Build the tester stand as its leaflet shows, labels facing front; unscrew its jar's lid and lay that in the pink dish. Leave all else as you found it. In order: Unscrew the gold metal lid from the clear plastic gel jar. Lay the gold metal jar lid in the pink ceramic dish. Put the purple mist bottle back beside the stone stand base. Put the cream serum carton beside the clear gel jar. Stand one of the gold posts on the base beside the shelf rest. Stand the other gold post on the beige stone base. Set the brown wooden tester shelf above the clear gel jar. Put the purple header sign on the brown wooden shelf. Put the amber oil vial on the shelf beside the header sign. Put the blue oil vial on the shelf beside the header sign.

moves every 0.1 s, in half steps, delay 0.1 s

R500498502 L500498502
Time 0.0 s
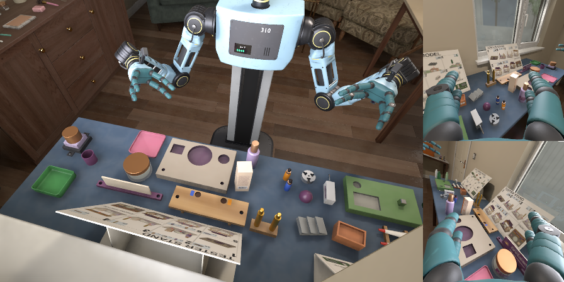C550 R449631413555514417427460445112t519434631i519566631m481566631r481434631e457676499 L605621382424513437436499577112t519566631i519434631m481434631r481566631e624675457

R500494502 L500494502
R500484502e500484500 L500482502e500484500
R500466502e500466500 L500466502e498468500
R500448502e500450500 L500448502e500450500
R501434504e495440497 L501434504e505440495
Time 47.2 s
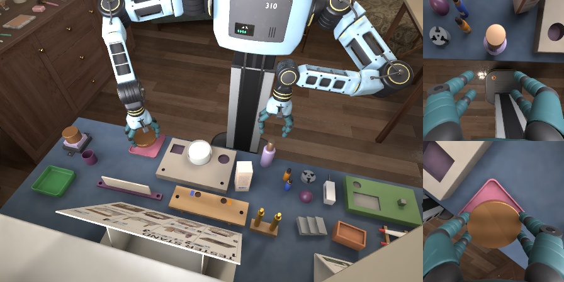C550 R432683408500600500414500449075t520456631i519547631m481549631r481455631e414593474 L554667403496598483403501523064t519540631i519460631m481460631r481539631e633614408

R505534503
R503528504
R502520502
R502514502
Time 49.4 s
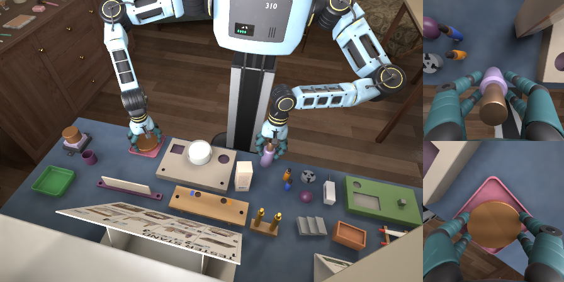C550 R432690408499600500414500449075t520456631i519547631m481549631r481455631e415595472 L549677386496599484403500523034t519524631i519474631m481474631r481526631e627616405

Lt500495500i500505500m500505500r500495500
Lt500495500i500505500m500505500r500495500
Lt500501500i500505500m500505500r500495500
Lt500501500i500501500m500501500r500497500
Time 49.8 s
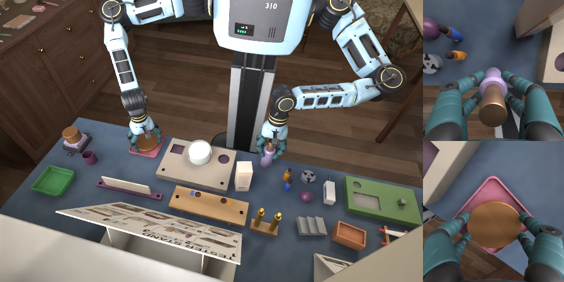C550 R432690408499600500414500449075t520456631i519547631m481549631r481455631e415595472 L549677386496599484403500523025t519520631i519478631m481479631r481521631e627616405

Lt500492497i500511496m500511496r500489496
Lt500485494i500519492m500519492r500481492
Lt500484494i500521491m500521491r500479491
Lt500487495i500519492
Rt499525497i500461494m500461495r500539493 L500494502
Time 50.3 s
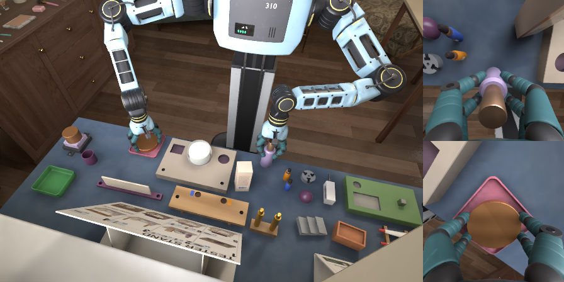C550 R432690408499600500414500449075t520456631i519547631m481549631r481455631e415595472 L549677385496599484403500523020t519518630i519481630m481481631r481518631e627616405

Rt500508500i500486500m500486500r500514500 L500480502
R502496502t500499500i500501500m500501500r500499500 L500458502
Rt500497500i500503500m500503500r500497500 L492434501500494500500
R502494502t500495500i500505500m500505500r500495500 L484414501500488500500
